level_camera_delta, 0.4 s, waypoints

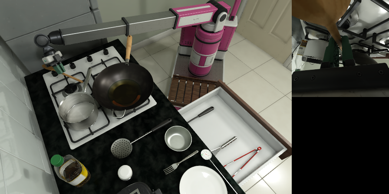R -521 797 741, 33 84 -44, 43 28 86, 10. Camera 1774, -3 82 57, 100 4 0

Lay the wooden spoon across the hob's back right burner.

R501513493502496498490
